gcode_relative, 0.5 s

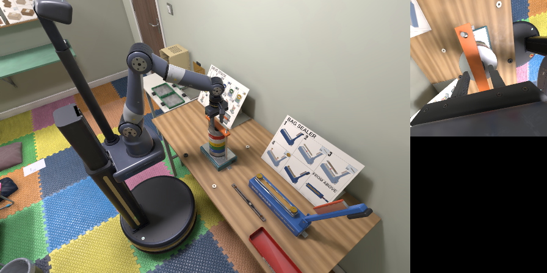R 444 -207 279, 0 0 -100, -100 0 0, 44. Base. Camera -30 -898 1051, 34 60 -72, 83 -55 -6

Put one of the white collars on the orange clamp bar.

G91 G1 X-66.8 Y-37.8 Z-6.7 A-0.1 B-0.2 C5.0 S44.5
